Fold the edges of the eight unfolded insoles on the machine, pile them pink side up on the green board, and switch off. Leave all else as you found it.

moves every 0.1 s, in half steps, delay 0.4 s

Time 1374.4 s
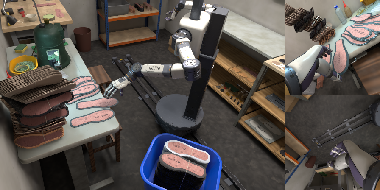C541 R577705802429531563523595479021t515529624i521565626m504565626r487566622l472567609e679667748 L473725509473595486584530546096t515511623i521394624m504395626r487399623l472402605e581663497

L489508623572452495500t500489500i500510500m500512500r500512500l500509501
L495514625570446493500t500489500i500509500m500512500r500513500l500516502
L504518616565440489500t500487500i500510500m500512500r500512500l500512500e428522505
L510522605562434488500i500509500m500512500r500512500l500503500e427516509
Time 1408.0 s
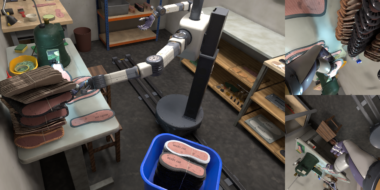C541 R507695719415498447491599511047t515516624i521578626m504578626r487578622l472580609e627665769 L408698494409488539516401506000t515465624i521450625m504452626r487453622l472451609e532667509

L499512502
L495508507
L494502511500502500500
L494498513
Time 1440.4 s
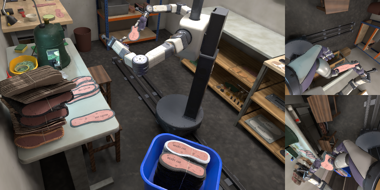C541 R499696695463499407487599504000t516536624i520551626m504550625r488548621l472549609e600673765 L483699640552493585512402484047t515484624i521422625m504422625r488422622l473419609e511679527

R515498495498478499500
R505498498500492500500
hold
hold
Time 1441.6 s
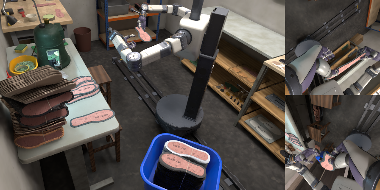C541 R507695692498499400486599499000t516536624i520551626m504550625r488548621l472549609e592674762 L497699650577496563510402481047t515484624i521422625m504422625r488422622l473419609e502683541

hold
hold
hold
Ri500492497
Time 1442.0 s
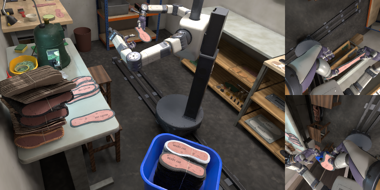C541 R506696691498499400486599499000t516536624i520551626m504550625r488548621l472549609e592675762 L497699650577496563510402481047t515484624i521422625m504422625r488422622l473419609e502683541

hold
L508496507t500495500i500504500m500505500r500505500l500506500
L525490519496498499500
L540486531496496499500t500495500i500504500m500505500r500505500l500505500
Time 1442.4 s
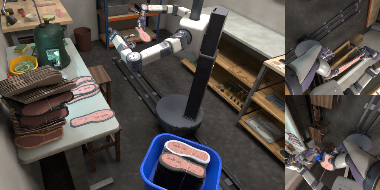C541 R506696691498499400486599499000t516536624i521551626m504550625r488548621l472549609e592675762 L497699650577496563510402481047t515484624i521422625m504422625r488422622l473419609e502683541

L543490536t499496500i500504500m500505500r500506500l500505500
L541494535t499496500i500504500m500505500r500506500l500505500
L536498531498500499500t500496500i500504500m500505500r500506500l500505500
L533498526t500496500i500504500m500505500r500506500l500505500
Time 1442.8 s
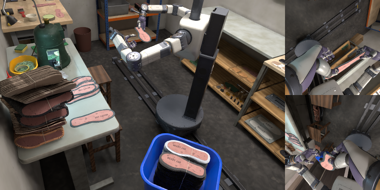C541 R506696691498499400486599499000t516536624i522551626m504550625r488548621l472549609e592675762 L500698652577496564510402482039t516480624i521426625m504427625r488427622l473425609e502682542

Ri499493498 L530500523t500496500i500504500m500505500r500506500l500505500
L521498518t500496500i500504500m500505500r500506500l500505500
L511500510t500496500i500504500m500505500r500506500l500505500
Lt500495500i500504500m500505500r500506500l500505500
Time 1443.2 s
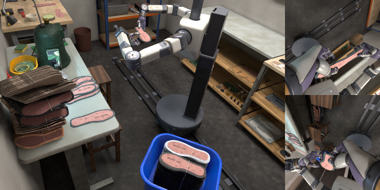C541 R506696691498499400486599499000t516536624i522551626m504550625r488548621l472549609e592675762 L508697659576497565510402483029t515476624i521431625m504433625r488434622l473431609e500683545

Lt500495500i500504500m500505500r500506500l500505500
Lt500495500i500504500m500505500r500506500l500505500
Lt500495500i500504500m500505500r500505499l500505500
Lt500495500i500504500m500505500l500505500
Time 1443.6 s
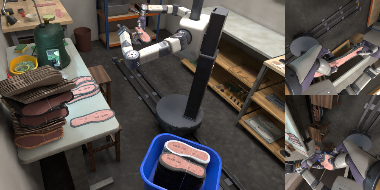C541 R506696691498499400486599499000t516536624i521550626m504550625r488548621l472549609e592675762 L511697662576497565510402483019t515471624i521436625m504439625r488441622l472437609e499683546

Lt500495500i500505500m500505500r500501500l500505500
Lt500495500i500505500l500503500
Lt500500499i500505500m500501499
Lt500500499i500505500
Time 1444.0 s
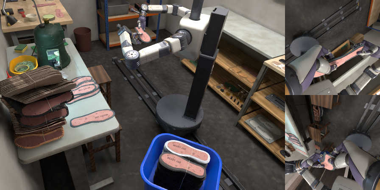C541 R507696691498499400486599499000t516536624i521550626m504550625r488548621l472549609e592675762 L511697662576497565510402483008t515465624i521440625m504445626r488448622l472443609e499683546

Lt500492498i500502499m500503499r500504500l500504500
Lt501484496i500504498m500505499
Lt502479493i499506497m500506498
Li499508497m501506497r501504498
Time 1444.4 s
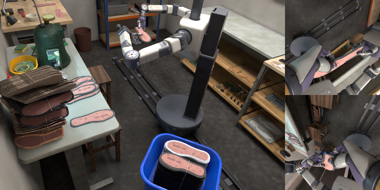C541 R507696691498499400486599499000t516536624i521551626m504550625r488548621l472549609e592675762 L511697662576497565510402483002t515463625i521446626m504448626r488449622l472447609e500683546

Lt501482493r501505498
hold
Lr501504498
hold
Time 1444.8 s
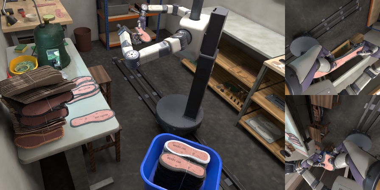C541 R506696691498499400486599499000t516536624i521551626m504549625r488547621l472549609e592675762 L511697662576497565510402483000t515461625i521446626m503448626r487450623l472451609e500683546

hold
hold
hold
hold
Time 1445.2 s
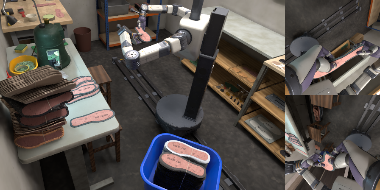C541 R506696691498499400486599499000t516536624i521551626m504549625r488547621l472549609e592675762 L511696662576497565510402483000t515461625i521446625m504449626r488451622l472451609e500683546

hold
Rt500510497i499496499m500498499
Rt500502500i500499500m500499500r500499500
Rt500498500i500501500m500502500r500502500l500502500
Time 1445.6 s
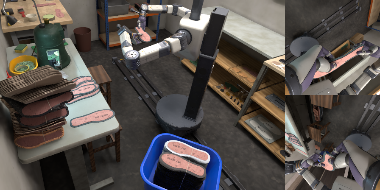C541 R506696691498499400486599499000t516536624i521551626m504549625r488547621l472549609e592675762 L511697662576497565510402483000t515461625i521446625m504449626r488451622l472451609e500683546

Rt500497500i500505501m500504500r500504500l500504500 Lm500507496
R500500500t500494499i500508500m500509500r500510501l499507500
Rt499481499i500527500m500522501r500520501l499524500
Rt499480500i501529497m500524501r500523501l500526500
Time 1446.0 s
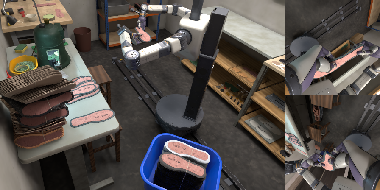C541 R506696691498499400486599499001t516535625i521552626m504550625r488547621l472549609e592675762 L511697662576497565510402483000t515461625i521446625m504449626r488451622l472451609e500683546

Rt499489500i499519497m500517500r500516500
Ri499506499r500510500l501510499 Lt500484494i500510496r500501500
Ri499498501r500506499
hold
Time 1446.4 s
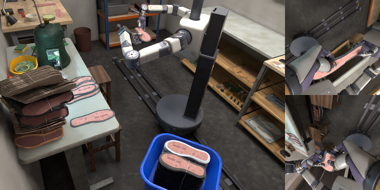C541 R506696691498498400486599499030t516522624i521568627m504566626r488562622l471565610e592675762 L511697662576497565510402483000t516460624i521445626m504449625r488453622l472451609e500683546

Rr500502500
hold
hold
R500500506
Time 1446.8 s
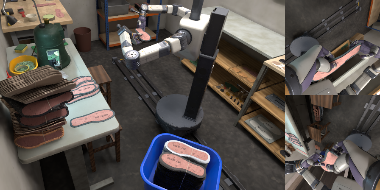C541 R506696691498498400486599499048t515516624i521580625m504577626r488576622l472580609e592675762 L511697662576497565510402483000t516461625i522445626m504449625r488452622l472451609e500683546

R501500528
R503500547
R503500558
R500500559 L496498492500494500500
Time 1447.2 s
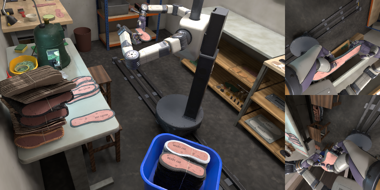C541 R506696691498498400486599499047t515516624i521578625m504577626r488578622l472580609e592675762 L511697662576497565510402483000t516461625i522445626m504449625r488452622l472451609e499683546

R501500558 L481492470500472500500
R502502549 L466486446500452500500
R501500528 L455482429500442500500
L446484424500442500500
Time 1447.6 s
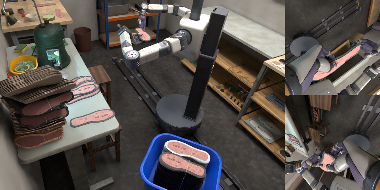C541 R507696701498498400486599499047t515516624i521578625m504577626r488578622l472580609e594675763 L511697662576497565510402483000t516461625i522445626m504449625r488452622l472451609e500683545

L435486420498440499500
R500500500 L430488416498440499500
L423490412499440497500
L420492408501444498500
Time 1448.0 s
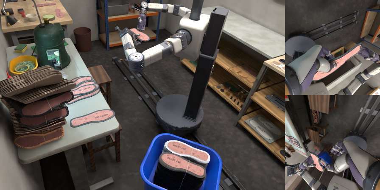C541 R507696709498498400486599499047t515516624i521578625m504577626r488578622l472580609e595675763 L505694654556497583514402487000t516461625i522445626m504449625r488452622l472451609e507679532

L415494405500444500500
L411494401498444499500
L414496400498446499500
L416498401500448500500
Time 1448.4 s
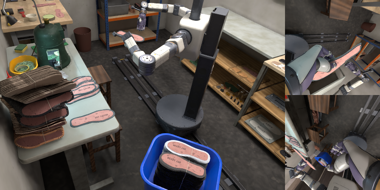C541 R507696709498498400486599499047t515516624i521578625m504577626r488578622l472580609e595675763 L489692638518497598517402494000t516461625i522445626m504449625r488452622l472451609e523671515

L414500400500448500500e538484482
Re500494500 L416500401501450498500t499484494r500502499e530492487
L417500397501450498500e525494490
L418500395500452500500
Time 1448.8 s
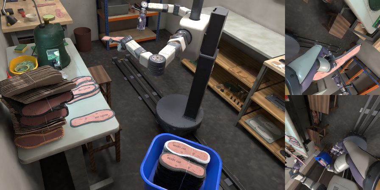C541 R507696709498498400486599499047t515516624i521578625m504577626r488578622l472580609e595675763 L468691616475498597518402502000t516461625i522445626m504449625r488452622l472451609e538663506

L422504396498452499500
L422504396499452497500
L422506395501452498500
L423506393500452500500
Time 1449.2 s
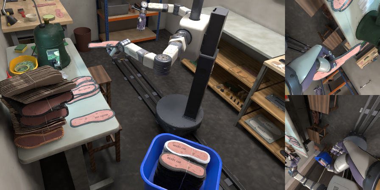C541 R507696709498499400486599499047t515516624i521578625m504577626r488578622l472580609e595674763 L450691595444498583515401508000t516461625i522445626m504449625r487453622l472451609e543661503

L425508393500450500500
L427508392501450498500
L429510395501450498500
L429512393501448498500
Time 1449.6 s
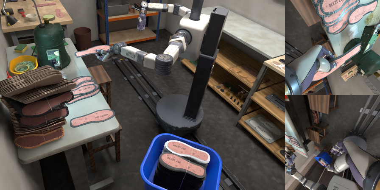C541 R507696709498499400486599499047t515516624i521578625m504577626r488578622l472580609e595674763 L434692573421499561511401512000t516461625i522445626m504449625r487453622l472451609e543661504

L429514393500448500500
L430514391500446500500
L430516391501444498500t498484494m501507496
L439516407501448498500
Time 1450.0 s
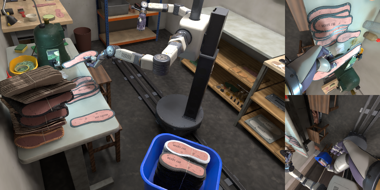C541 R507696709498499400486599499047t515516624i521578625m504577626r488578622l472580609e595674763 L418693550405499531506401515000t516461625i522445626m504449625r487453622l472451609e537664506

L462510444500468500500
L488506481
hold
L501500503500498500500
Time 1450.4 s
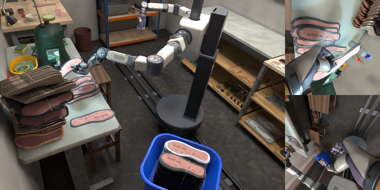C541 R507696709498499400486599499047t515516624i521578625m504577626r488578622l472580609e595674763 L404696527400500494500401515000t516461625i522445626m504449625r487453622l472451609e527669512

hold
hold
hold
hold
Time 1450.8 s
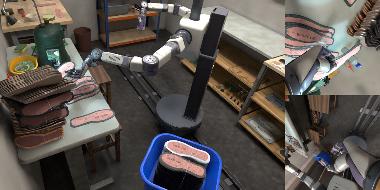C541 R507696709498499400486599499047t515516624i521578625m504577626r488578622l472580609e595674763 L402697522401499485498401515000t516461625i522445626m504449625r487453622l472451609e525670513

hold
hold
hold
hold
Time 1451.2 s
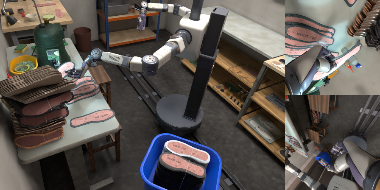C541 R507696709498498400486599499047t515516624i521578625m504577626r488578622l472580609e595674763 L401697522401499484498401515000t516461625i522445626m504449625r487453622l472451609e525671513

hold
L476500490496500499500e481498512
L454500480494498498500e462504529
L438498476492496499500e454512541
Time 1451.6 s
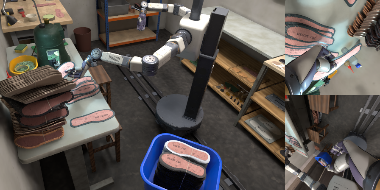C541 R507696709498498400486599499047t515516624i521578625m504577626r488578622l472580609e595674763 L401697522401499484498401515000t516461625i522445626m504449625r487453622l472451609e525671513

L440504477492496497500t497485494i498510495
L441502475492494497500
L440500477492492499500
L436500482494484500500
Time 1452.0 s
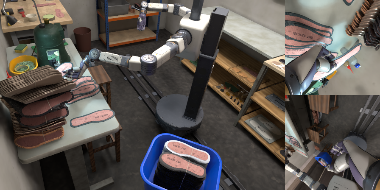C541 R507696709498499400486599499047t515516624i521578625m504577626r488578622l472580609e595674763 L395697519401500484497402517000t516461625i522445626m504449625r487453622l472451609e519671518

L440500490498478499500
L460500499500482500500
hold
hold
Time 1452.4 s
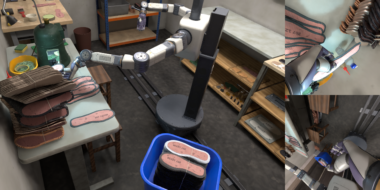C541 R507696709498499400486599499047t515516624i521578625m504577626r488578622l472580609e595674763 L385697515402500480496403522000t515461625i520446625m504449625r487453622l472451609e510674527

L503500497500498500500
hold
hold
hold
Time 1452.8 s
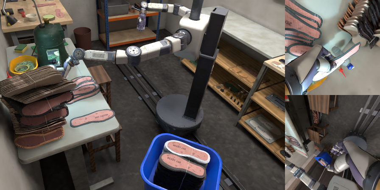C541 R507696709498498400486599499047t515516624i521578625m504577626r488578622l472580609e595674763 L377697514405500470493403522000t515461624i520446625m504449625r487453622l472451609e500673541

L499500502
L500500506500496500500
L502500511500494500500i500509497
L503500516500494500500
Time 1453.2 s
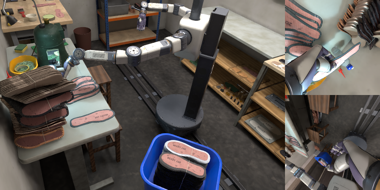C541 R507696709498498400486599499047t515516624i521578625m504577626r488578622l472580609e595674763 L377697513405500469493403522000t515461624i520446625m504449625r487453622l472451609e500674541

L504502512500494500500
L502504511500494500500
L501506509500494500500
L501508509500494500500
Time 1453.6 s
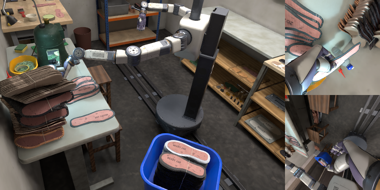C541 R507696709498499400486599499047t515516624i521578625m504577626r488578622l472580609e595674763 L377697515405500467492403522000t515461624i520446625m504449625r487453622l472451609e500674542

L503506510500494500500
L502504511498494499500
L502500511498494499500
L504500514500492500500
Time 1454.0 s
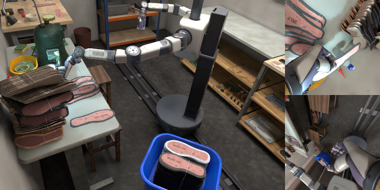C541 R507696709498498400486599499047t515516624i521578625m504577626r488578622l472580609e595674763 L378698517407500463491403522000t515461624i520445625m504449625r487453622l472451609e499674543

L504498512500492500500
L504500512500492500500
L504500514500492500500
L504500514500492500500
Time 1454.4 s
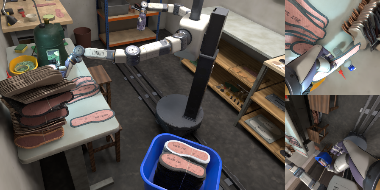C541 R507696709498498400486599499047t515516624i521578625m504577626r488578622l472580609e595674763 L378699519409500459490403522000t515461624i520445625m504449625r487453622l472451609e499674545

L504500514502492501500
L504500512500490500500
L505500515500490500500
L509500512
